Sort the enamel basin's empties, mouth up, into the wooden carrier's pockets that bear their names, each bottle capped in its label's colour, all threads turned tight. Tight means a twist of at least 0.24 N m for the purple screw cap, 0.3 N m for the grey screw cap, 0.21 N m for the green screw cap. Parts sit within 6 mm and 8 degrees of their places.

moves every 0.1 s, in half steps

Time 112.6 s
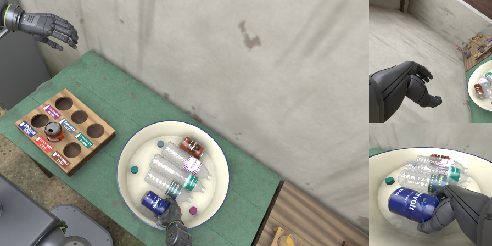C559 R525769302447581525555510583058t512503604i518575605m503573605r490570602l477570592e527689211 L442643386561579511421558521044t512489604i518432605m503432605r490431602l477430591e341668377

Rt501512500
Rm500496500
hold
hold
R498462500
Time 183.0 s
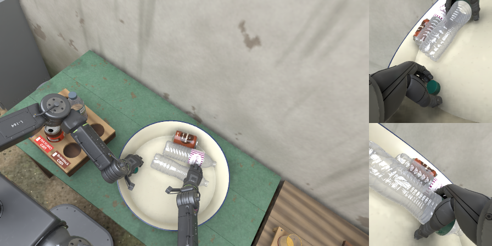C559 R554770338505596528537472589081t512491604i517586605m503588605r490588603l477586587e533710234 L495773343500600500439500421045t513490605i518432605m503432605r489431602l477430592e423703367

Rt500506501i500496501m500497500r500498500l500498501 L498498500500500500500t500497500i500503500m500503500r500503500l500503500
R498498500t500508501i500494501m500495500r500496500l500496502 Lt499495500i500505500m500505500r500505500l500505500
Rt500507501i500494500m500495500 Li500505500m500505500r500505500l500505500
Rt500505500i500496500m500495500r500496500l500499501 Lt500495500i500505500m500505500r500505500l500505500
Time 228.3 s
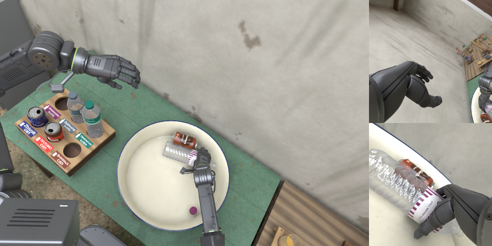C559 R563769357497597522528480594081t513492604i518588605m504585605r489583602l476583588e564729250 L487643357561578511421558521045t513489604i518432605m503432605r489431602l477430592e385667348

Rm500495500r500495500l500496502
Rm500495500r500495500l501491504
Rm500495500r500495500l501486504
Rm500495500r500495500
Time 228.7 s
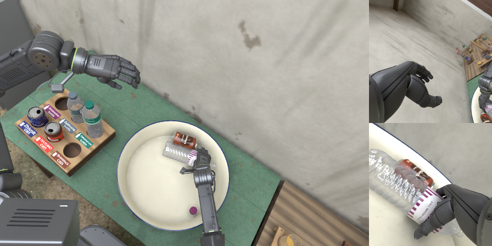C559 R563769357497597522528480594079t513491604i518588605m504578605r489577602l477575591e564729250 L487643357561578511421558521045t513489604i518432605m503432605r489431602l477430592e385667348

Rm500495500r500495500l500498501
Rt499499500m500495500r500495500
Rm500495500r500499500
Rt499505501i500496501m500499499r500502500l501502499
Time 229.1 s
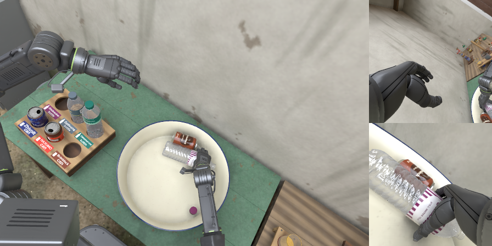C559 R563769357497597522528479594080t513488603i518588605m504574606r489573602l476574592e564729250 L487643357561578511421558521045t513489604i518432605m503432605r489431602l477430592e385667348

Rt500518504i500490503m500498500l500503499
Rt501529504i500485503m500495499r500501500
Rt501527502i500486502m500491499r500497500l500501500
Rt501525502i499484502m500486498r500494500l500496501
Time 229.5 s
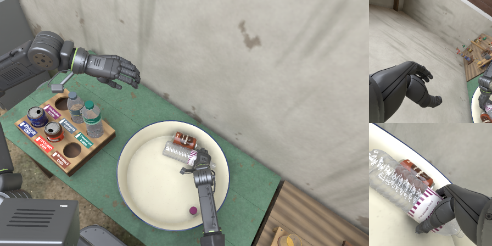C559 R563769357497597522528480594065t513500606i518581607m504575605r489575602l476577591e564729250 L487643357561578511421558521045t513489604i518432605m503432605r489431602l477430592e385667348

Rt500523501i499486501m500485498r500493500
hold
Rr501494500
hold
Ri500492501r500496500
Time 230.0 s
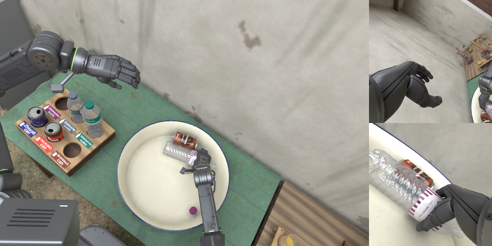C559 R563769357497597522528479594059t514502606i517576607m503572605r489572602l477573592e564729250 L487643357561578511421558521045t513489604i518432605m503432605r489431602l477430592e385667348

hold
R500494498 L503502494
R500464498 L516524476
R505428497t498520501 L533550457500498502500
R526398490500498502500 L550576437497494506500
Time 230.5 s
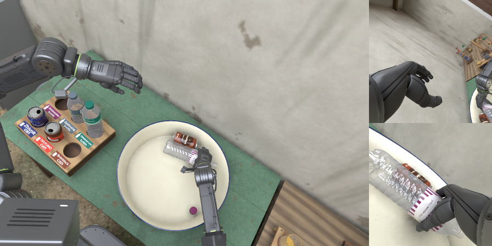C559 R563764357497597522528479594060t514502606i517577607m503572606r489572602l477573592e565728250 L489647354561579511421558520045t513489604i518432605m503432605r489431602l477430592e384668348

R551386482 L561594423492490511500
R577388472 L568602416489484517500
R590394468500500500500 L571606412487480520500e541472510
R586408467 L573606410484478522500e559462513
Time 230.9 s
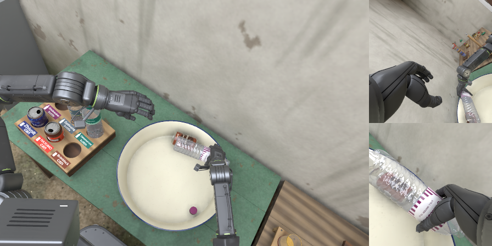C559 R574747353496597522528480594060t513501606i517577607m503572606r489572602l476573592e570720247 L499663342553584512415552510045t513489604i518432605m503432605r489431602l477430592e387667350

R573422471 L573606410484476524500
R548448479 L573608412484476524500
L572610416486476524500
L573610420486476522500
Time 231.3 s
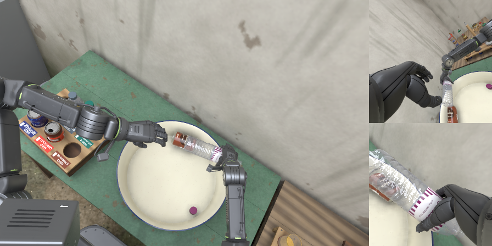C559 R582740350496597522528480594060t513501606i517577607m503572606r489572602l476573592e574715245 L510680329540591510409540496045t513489604i518432605m503432605r489431602l477430592e400661352

L577612425486476522500
L578612427487474520500e651492506
L580614430487474520500e658502497
L581614434489474519500e658512488
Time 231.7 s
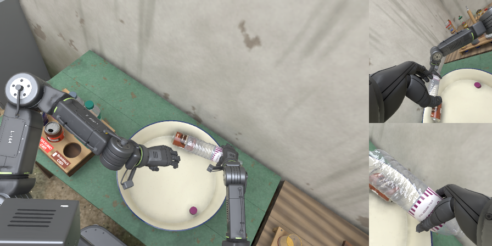C559 R582739350496597522528480594060t513501606i517577607m503572606r489572602l476573592e574714245 L522697318527596508406529481045t513489604i518432605m503432605r489431602l477430592e422659354

Rt498520500i501491500m500489498 L584614440489476519500e657526480
L585616447491476519500e654540472
L587618451491476519500e647550465
L590620457491476517500e638558457
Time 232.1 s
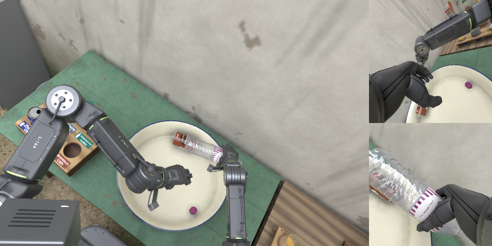C559 R582739350496597522528480594058t513503606i518574607m503572605r489572602l476573592e574714245 L535715310516598506407517468045t513489604i518432605m503432605r489431602l477430592e446663350

L591620462491476517500e629564450
L590622466491476517500e620570442
L588622469492476515500e609588440
L586624471492476513500e594624442
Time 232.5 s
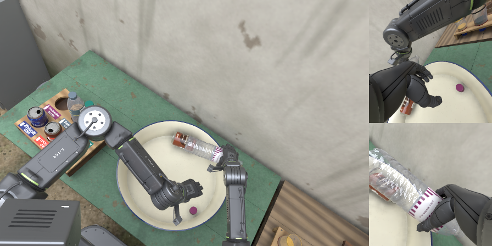C559 R582739350496597522528480594058t513503606i518574607m503572605r489572602l476573592e574715245 L548734305506600503411507456045t513489604i518432605m503432605r489431602l477430592e465673341

L579626474494478513500e578650439
L562634479494482511500e556666442
L543638486497486508500e531668444
L523626494497490504500e509646455
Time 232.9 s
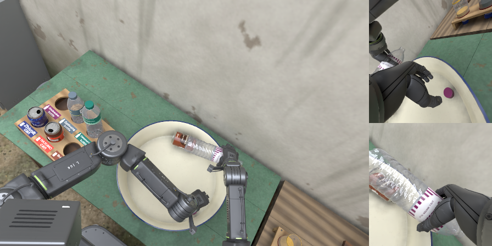C559 R582739350496597522528480594058t513503606i518574607m503572605r489572602l476573592e574715245 L558754301500600500415501448045t513489604i518432605m503432605r489431602l477430592e475696333

L509608497e496620463
Rt500518501i500494501l500499500 L500574500e492580476
hold
hold
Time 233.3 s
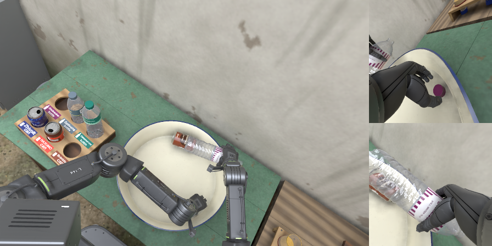C559 R582739350496597522528480594059t513502606i517575607m503572605r489572602l476573592e574715245 L559765301500600500416500446045t513489604i518432605m503432605r489431602l477430592e475711328

hold
Rl499501500
hold
Rm501489499l501501500
hold
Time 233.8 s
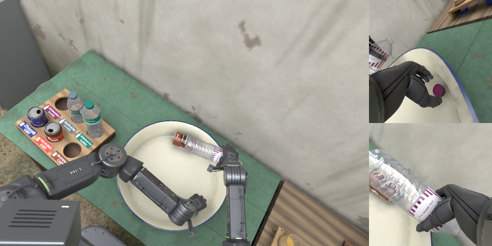C559 R582739350496597522528480594059t513502606i517576607m504572606r489572602l476574592e574715245 L559765301500600500416500446045t513489604i518432605m503432605r489431602l477430592e474711328

L496498501
R496498501l500499500 L493498503
hold
L495498503
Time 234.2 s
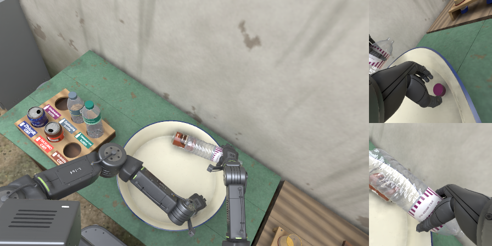C559 R582739350496597522528480594059t513502606i517576607m504572606r489572602l477573592e574715245 L559765301500600500416500446045t513489604i518432605m503432605r489431602l477430592e474711328

hold
hold
hold
L498512500
L498528500e498524489
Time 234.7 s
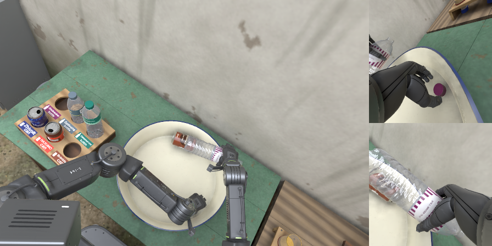C559 R582739350496597522528480594059t513502606i517576607m504572606r489572602l477573592e574715245 L559766302500600500416500446045t513489604i518432605m503432605r489431602l477430592e474711328

L498538498e494538485
L498538498e493540483
L499530496e494532485
L498520498
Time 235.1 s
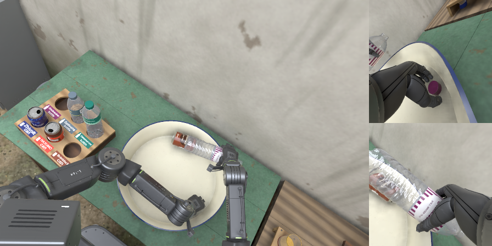C559 R582739351496597522528480594059t513502606i517576607m504572606r489572602l477573592e574714245 L559772301500600500416500446045t513489604i518432605m503432605r489431602l477430592e473717326

hold
hold
L496502499
Lt500497500i500503500m500503500r500503500l500501500
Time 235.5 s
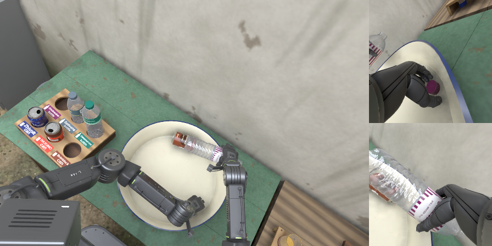C559 R582739351496597522528480594059t513502606i517576607m504572606r489572602l477573592e574715245 L559773301500600500416500446045t513489604i518432605m503432605r489431602l477430592e473718326

Lt500495500i500505500m500505500r500505500l500503500
Li500505500m500505500r500505500
L498498500t499496500i500505500m500505500r500505500l500503500
Lt499496500i500505500m500505500r500505500l500503500
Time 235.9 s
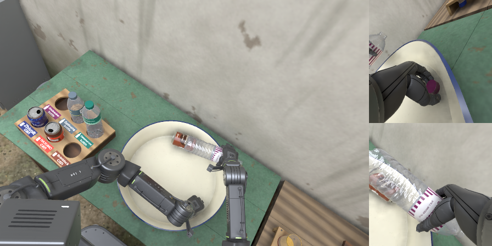C559 R582739351496597522528480594059t513502606i517576607m504572606r489572602l477573592e574715245 L559773301500600500416500446033t513484604i518438605m504438605r489437602l477434592e473718326

Li500505500m500505500r500506500
Lt500496500i500505500m500505500r500506500l500503500
Lt500496500i500505500m500505500r500506500l500503500
Lt500501500i500501500m500505500r500506500
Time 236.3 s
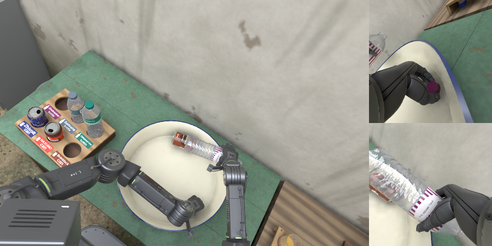C559 R582739351496597522528480594059t513502606i517576607m504572606r489572602l477573592e574715245 L559773301500600500416500446026t512482605i518443606m503443606r489445602l477437592e473718326

Lt501494499i500503499m500501499l500506500
Lt502482495i500508497m500503498l500509500
Lt503471490i499514495m500505497
Lt503471490i499516495m500508497
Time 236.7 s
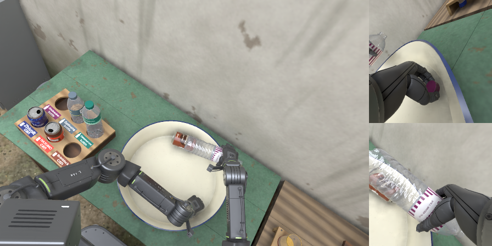C559 R582739351496597522528480594059t513502606i517576607m504572606r489572602l477573592e574715245 L559773301500600500416500446023t513478604i518443605m503442605r489448602l477446592e473718326

Lt502477492i499515495r500501500
Lt501483495i500513497m501508498
hold
hold
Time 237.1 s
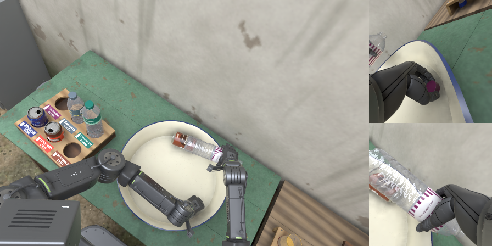C559 R582739351496597522528480594059t513502606i517576607m504572606r489572602l477573592e574715245 L559773301500600500416500446023t513479604i519443606m503443606r489449602l477447592e473718326

Li499512496
hold
R496492499 L498492500
R496462499 L498462500
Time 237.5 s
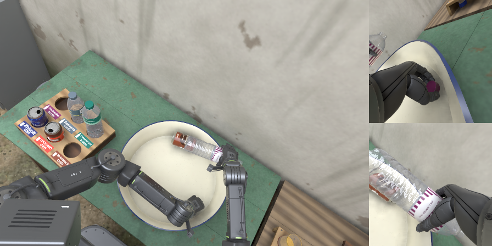C559 R582739351496597522528480594059t513502606i517576607m504572606r489572602l477573592e574714245 L559773301500600500416500446023t513479604i519444605m503443606r489449602l477447592e473718326

R496428499500500498500 L494426501
R496402497502494488500 L474396508e491442543
R494394497501486478500 L448384520e478418565
R490406498501480468500 L420388534500504502500t501479493i498513496m500508497e460392585
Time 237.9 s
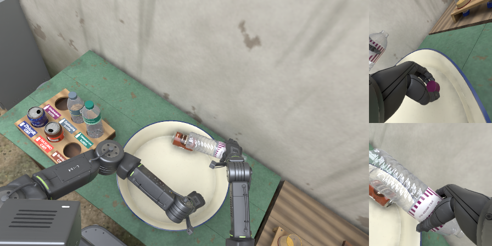C559 R582726350501597523523478595059t513502606i517576607m504572606r489572602l477573592e575710246 L555758303501600500416501446023t513479604i519444605m503443606r489449602l477447592e472711331

R486424500500474462500 L398398543499506506500t501476492i498515496m500509497e441376592
R478442499501472458500 L383406548498508510500t502474490i499516495m500510496e427354590
R470452499501472456500t501519501m500490499r501496501e506474501 L376412551498508512500m501510496e415344576
R462460498503472456500 L374414553498506514500e407336562
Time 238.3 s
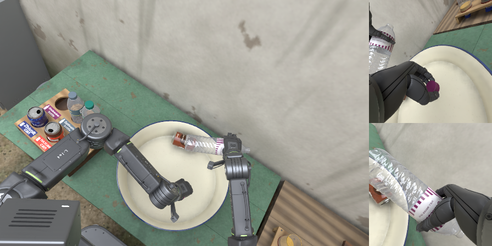C559 R580717351519595524504474597059t514502606i517576607m504572606r490572603l477573592e576705247 L539744310497600500414498450022t512478604i518444606m503443606r489449602l477447592e462692344

R456466499503472456500 L374414555496504514500e397340547
R452472498503472456500 L378410558494498511500e387360535
R448478498501472456500 L385404561493494509500e377368523
R445482499501472456500 L393396562491486505500e372396516
